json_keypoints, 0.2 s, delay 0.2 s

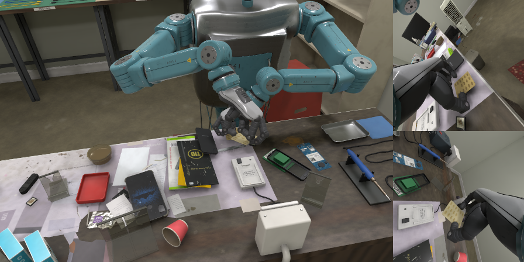R 635 -130 154, 20 -17 -96, 73 69 3, 24, tips 17 20 107, 17 74 107, 6 44 66. L 446 -109 9, 10 -2 -100, -1 100 -2, 29, tips 15 -17 107, 17 -77 108, 6 -45 64. Base. Camera 1172 -288 646, -77 7 -63, 13 99 -5
{"right": {"points": [611.1, -109.0, 269.3, 619.0, -144.8, 152.9, 651.2, -114.3, 154.2], "thumb": [16.5, 19.5, 106.7], "index": [16.9, 73.7, 107.0], "middle": [6.1, 44.0, 65.5]}, "left": {"points": [434.3, -106.8, 128.5, 445.6, -84.9, 8.6, 446.0, -133.5, 9.6], "thumb": [15.2, -17.1, 107.5], "index": [16.7, -76.8, 107.6], "middle": [6.3, -44.8, 64.2]}, "base": [0.0, 0.0, 0.000]}

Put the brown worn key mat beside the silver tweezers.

{"right": {"points": [611.1, -108.9, 269.3, 624.3, -139.7, 153.2, 645.9, -119.3, 154.0], "thumb": [16.8, 22.3, 106.1], "index": [17.3, 70.8, 106.2], "middle": [6.1, 44.0, 65.4]}, "left": {"points": [472.2, -74.4, 149.8, 477.3, -44.2, 29.3, 486.4, -108.6, 31.1], "thumb": [13.0, -4.8, 118.2], "index": [15.6, -84.7, 117.5], "middle": [6.3, -44.3, 72.7]}, "base": [-0.1, 0.0, 0.000]}
